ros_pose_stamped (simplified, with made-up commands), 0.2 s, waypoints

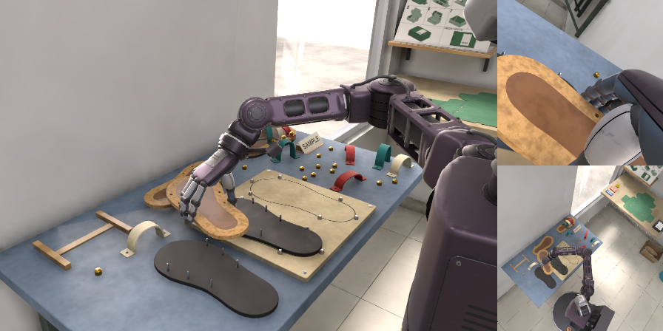R 500 -180 70, -2 11 -99, 47 88 9, 81, tips 12 -8 104, 18 89 104, 4 88 105, -10 89 102, -23 84 88. Base. Camera 120 418 513, 41 -80 -44, -89 -46 2
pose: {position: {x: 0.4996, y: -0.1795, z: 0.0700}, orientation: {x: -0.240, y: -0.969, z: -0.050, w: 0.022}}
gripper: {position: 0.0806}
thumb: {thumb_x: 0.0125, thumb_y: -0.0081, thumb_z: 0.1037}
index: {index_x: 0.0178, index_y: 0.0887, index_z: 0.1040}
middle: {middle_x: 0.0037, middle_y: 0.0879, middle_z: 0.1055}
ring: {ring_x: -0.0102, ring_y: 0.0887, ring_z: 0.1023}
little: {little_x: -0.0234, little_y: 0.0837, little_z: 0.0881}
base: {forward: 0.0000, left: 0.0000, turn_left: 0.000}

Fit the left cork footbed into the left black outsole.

pose: {position: {x: 0.4568, y: -0.2090, z: 0.0655}, orientation: {x: -0.120, y: -0.991, z: -0.048, w: 0.028}}
gripper: {position: 0.0692}
thumb: {thumb_x: 0.0125, thumb_y: 0.0039, thumb_z: 0.1064}
index: {index_x: 0.0176, index_y: 0.0818, index_z: 0.1059}
middle: {middle_x: 0.0039, middle_y: 0.0841, middle_z: 0.1060}
ring: {ring_x: -0.0099, ring_y: 0.0858, ring_z: 0.1030}
little: {little_x: -0.0234, little_y: 0.0837, little_z: 0.0883}
base: {forward: 0.0000, left: -0.0001, turn_left: 0.000}
